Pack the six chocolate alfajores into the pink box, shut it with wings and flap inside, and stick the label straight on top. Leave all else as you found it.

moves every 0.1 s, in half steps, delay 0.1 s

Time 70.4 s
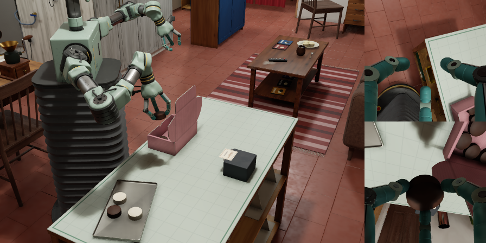C530 R476702630527596494565486575051t500467646i529517646m471517646e436666573 L487689792544588515589459477050t500533647i529483647m471484647e420653838

R519470644510488490500e612490597
R520510641511488491500
R521546633514488491500
R524580618513490494500
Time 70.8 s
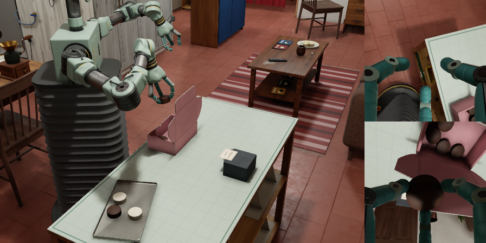C530 R480699652532595500559480578051t500467646i529517646m471517646e452666588 L487689792544588515589459478050t500533647i529483647m471484647e420653838

R526600605514490499500e533628582
R529614593513490503500e514644581
R531620588512490508500e501648584
R532622587509492514500e494640588
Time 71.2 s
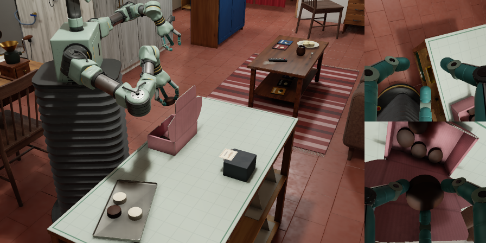C530 R484712667532594507555475580051t500467646i529517646m471517646e456680598 L487689792544588515589459477050t500533647i529483647m471484647e420653838

R534622589508492519500e490628596
R534620589506494523500e490612601
R531614583506494526500e488596600
R525596565506494526500
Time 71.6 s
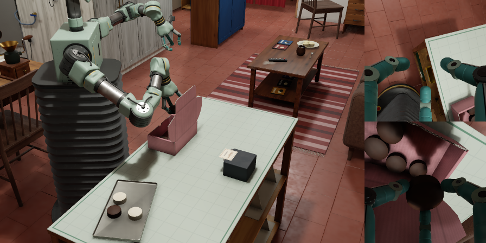C530 R490733683521597513554477581051t500467646i529517646m471517646e456703616 L487689792544588515589459477050t500533647i529483647m471484647e420653838

R517574543505494522500
R509544521
R502522506
hold
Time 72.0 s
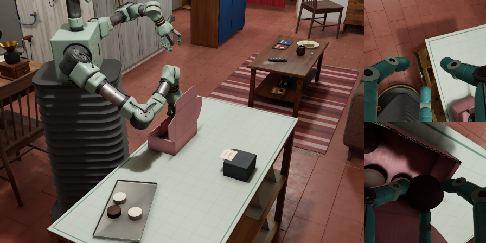C530 R492744691510598515554482582051t500467646i529517646m471517646e455709623 L487689792544588515589459478050t500533647i529483647m471484647e420653838

hold
hold
R499498498
R499502498
R499520498
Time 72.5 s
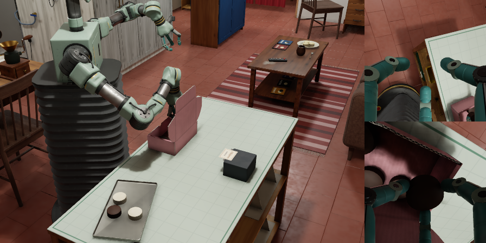C530 R492745691509598516554482582051t500467646i529517646m471517646e454710623 L487689792544588515589459477050t500533647i529483647m471484647e420653838

R497542497
R497568497i491494497e465550518
R497582497e458558521
R496578498e461552522
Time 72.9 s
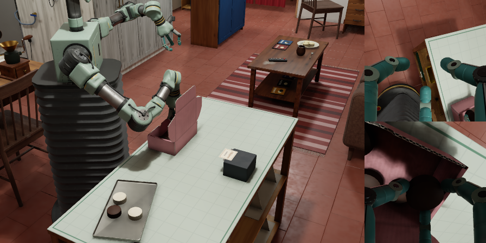C530 R493751691509598516554482582051t500467646i529517646m471517646e452713624 L487689792544588515589459478050t500533647i529483647m471484647e420653838

R496564498e468540518
R497548497
R499536498
R499522498
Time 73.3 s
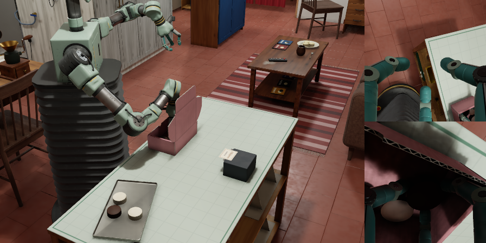C530 R492763691509598516554482582051t500466646i529516646m471517646e445721627 L487689792544588515589459478050t500533647i529483647m471484647e420653838

hold
hold
hold
hold
Rt500504499i495497499m505497499
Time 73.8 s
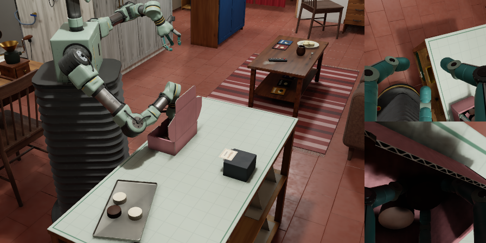C530 R493765691509598516554482582051t500467646i529516646m471517646e445722627 L487689792544588515589459477050t500533647i529483647m471484647e420653838

Rt500499500i500499500m500499500
Rt500498500i501501500m499501500
Rt500497500i502501500m498501500
Rt500497500i503502500m497502500
hold
Ri503502500
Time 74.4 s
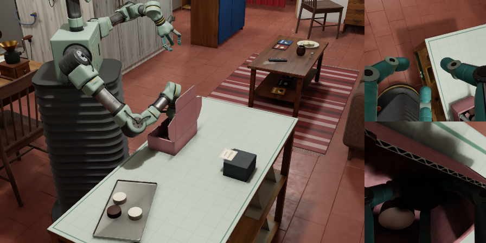C530 R493765691509598516554482582057t500463646i531518647m468518647e445722627 L487689792544588515589459477050t500533647i529483647m471484647e420653838

R497498500500500500500
R497486500i503502500
R497462500
R497430497
R498402494499500496500
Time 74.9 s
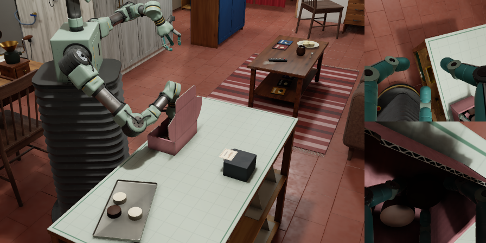C530 R492761691509598516554482582060t500462646i534518647m467519647e447720626 L487689792544588515589459477050t500533647i529483647m471484647e420653838

R490392475497498490500e537444463
R475398441493494482500e518448434
R458418408489490478500t500499500i499500500e491458404
R447442381488488476500e468468384
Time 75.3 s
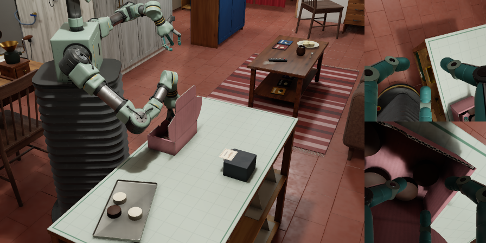C530 R491747686515598514552480583061t500462646i534520647m467519647e451714621 L487689792544588515589459478050t500533647i529483647m471484647e420653838

R439462369488486479500m499500500e447474378
R436478364487484484500e431480378
R434490363485480491500e422478383
R433500364482478497500e415476386
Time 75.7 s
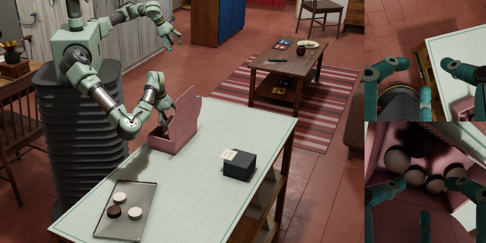C530 R481741664525596509541481589062t500461646i534519647m466519647e440708597 L487689792544588515588459477050t500533647i529483647m471484647e420653838

R434510365481478502500e410476396
R434520365479478506500e405474405
R437528366479480506500e398474413
R440534366478484505500e396472420
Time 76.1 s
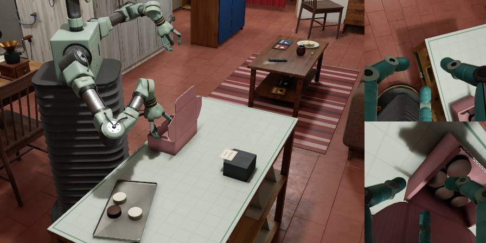C530 R472743645523597503532489594062t500461646i534519647m466519647e429706585 L487689792544588515589459477050t500533647i529483647m471484647e420653838

R444538365477488503500e395466425
R447540365476492502500e395460431
R448538364477496501500e397448437
R450536363479498499500
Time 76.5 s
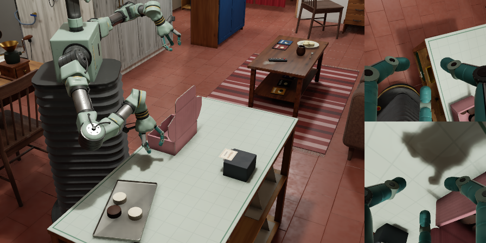C530 R463750621522597492526503597062t500461646i534519647m466519647e408699570 L487689792544588515589459477050t500533647i529483647m471484647e420653838

R450530360480500498500
R449522361480502498500
R448512360483502501500
R446500361487502503500
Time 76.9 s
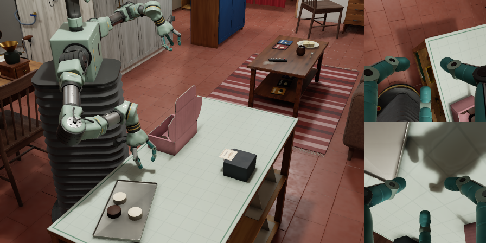C530 R456755602522596483527511596062t500461646i534519647m466519647e397688563 L487689792544588515589459477050t500533647i529483647m471484647e420653838

R445490359491500508500
R446482361496500511500
R446478361503500516500
R446476361508500519500
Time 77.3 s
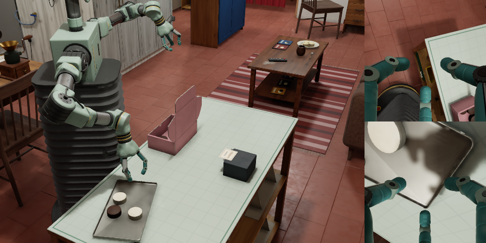C530 R447754580517596478526517595062t500461646i534519647m466519647e392661557 L487689792544588515589459477050t500533647i529483647m471484647e420653838

R449476358512500521500
R451478357516500523500
R456486358519502523500e509452511
R461498364521500526500
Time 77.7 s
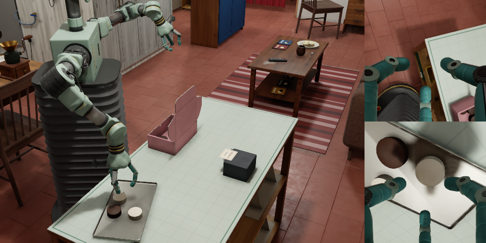C530 R438752558505599484524514596062t500461646i534519647m466519647e394638559 L487689792544588515589459477050t500533647i529483647m471484647e420653838

R472510389522500524500
R480518428519498520500
R488518466
R493512488508500506500
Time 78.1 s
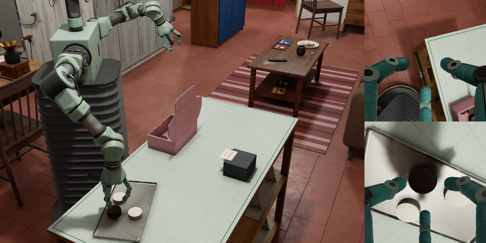C530 R434754542492600495523507597062t500461646i534519647m466519647e394641558 L487689792544588515589459477050t500533647i529483647m471484647e420653838

R495504497503500503500
hold
hold
hold
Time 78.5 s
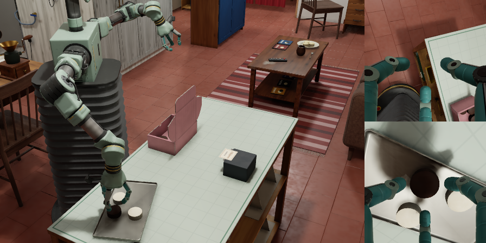C530 R433755541490599497523505597062t500461646i534519647m466519647e393645558 L487689792544588515589459477050t500533647i529483647m471484647e420653838

R497518503t500497500i503502500m498502500
R497538503
R496552501m498502500
R496552501
R498536501
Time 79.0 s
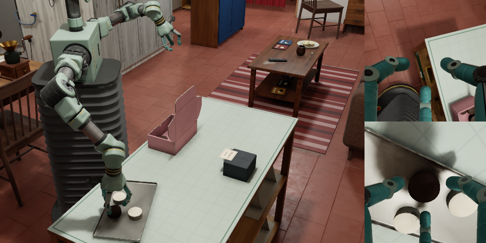C530 R433760541490599497523505597067t500459646i536521647m465521647e393649557 L487689792544588515589459477050t500533647i529483647m471484647e420653838

hold
hold
hold
hold
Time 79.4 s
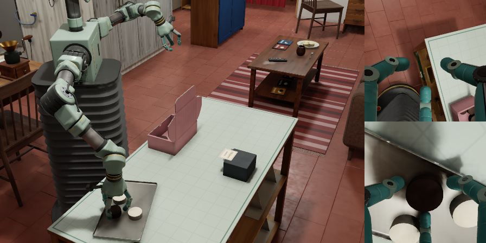C530 R433765541490599497523505597067t500458646i536521646m464521647e392655557 L487689792544588515589459477050t500533647i529483647m471484647e420653838

Rt500504500i497498500m504498500
Rt500511500i490494500m510494500
Rt500511500i490494500m510494500
Rt500504500i496498500m503498500
